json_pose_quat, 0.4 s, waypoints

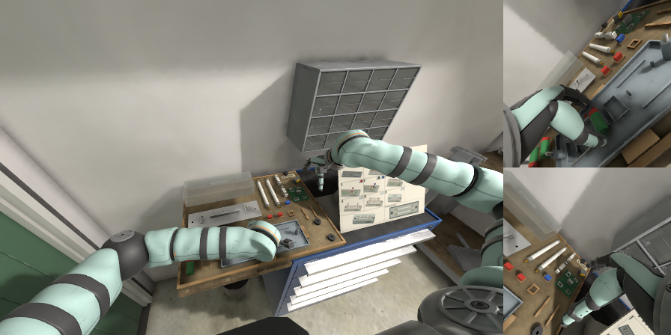R 449 -337 1188, 0 0 -100, 100 0 0, 81, tips 13 -10 103, 20 89 104, 5 90 105. L 367 -110 1025, 1 -1 -100, -100 0 -1, 59, tips 12 -3 105, 20 -75 105, 6 -75 105. Base. Head -14 38. Camera 78 -24 1580, 76 -19 -62, -24 -97 0
{"right": {"position": [0.449, -0.337, 1.188], "rotation": [0.002, -0.707, -0.707, 0.000], "gripper": 0.081, "thumb": [0.013, -0.010, 0.103], "index": [0.020, 0.089, 0.104], "middle": [0.005, 0.090, 0.105]}, "left": {"position": [0.367, -0.110, 1.025], "rotation": [0.000, -0.707, 0.708, -0.004], "gripper": 0.059, "thumb": [0.012, -0.003, 0.105], "index": [0.020, -0.075, 0.105], "middle": [0.006, -0.075, 0.105]}, "base": [0.000, 0.000, 0.000], "head": [-0.247, 0.664]}

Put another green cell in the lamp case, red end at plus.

{"right": {"position": [0.449, -0.337, 1.187]}, "left": {"position": [0.383, -0.064, 1.070], "rotation": [0.000, -0.707, 0.707, -0.003], "gripper": 0.060}}
